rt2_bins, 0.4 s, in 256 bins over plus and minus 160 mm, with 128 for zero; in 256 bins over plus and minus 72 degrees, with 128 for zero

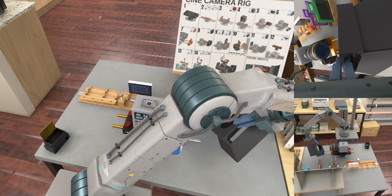R 393 -384 220, 19 58 -79, -21 -77 -61, 6. Base. Camera -112 -196 795, 68 18 -71, 23 -97 -2

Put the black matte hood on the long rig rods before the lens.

0 152 155 133 104 170 147 255 128 128 128
